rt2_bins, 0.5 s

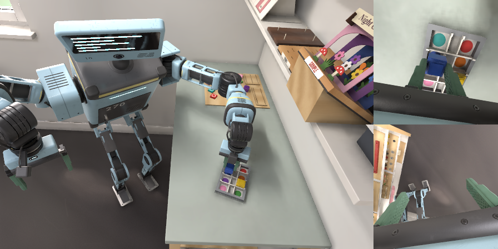R 466 -372 270, 0 0 -100, 0 -100 0, 110. L 629 232 63, 0 0 -100, 82 58 0, 33. Base. Camera 982 -276 856, -57 43 -70, 56 83 5

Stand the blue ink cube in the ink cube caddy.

0 128 128 128 128 128 128 0 128 128 107 128 128 128 255 128 128 128
